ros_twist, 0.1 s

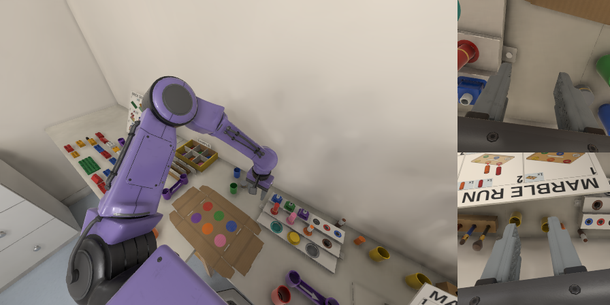R 417 -339 319, 0 1 -100, -18 98 1, 33. L 493 163 88, 0 0 -100, 3 100 0, 49. Base. Head 35 42. Camera 119 48 657, 61 43 -67, 57 -82 0

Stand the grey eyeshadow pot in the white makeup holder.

right_twist: {linear: {x: 0.000, y: 0.000, z: 0.000}, angular: {x: 0.00, y: 0.00, z: 0.00}}
right_gripper: {position: 0.033}
left_twist: {linear: {x: 0.125, y: 0.173, z: -0.012}, angular: {x: 0.00, y: 0.00, z: 0.00}}
left_gripper: {position: 0.049}
cmd_vel: {linear: {x: 0.000, y: 0.000}, angular: {z: 0.00}}
head: {pan: 0.00, tilt: 0.00}
